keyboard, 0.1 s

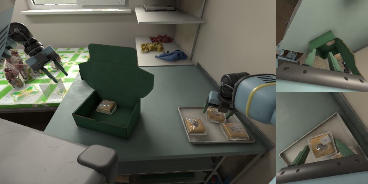R 359 468 450, 11 96 25, 93 -1 -37, 87. L -343 313 523, 54 82 -18, 74 -37 56, 40. Base. Camera 503, 0 61 80, 100 1 0

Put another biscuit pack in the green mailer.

R> x3
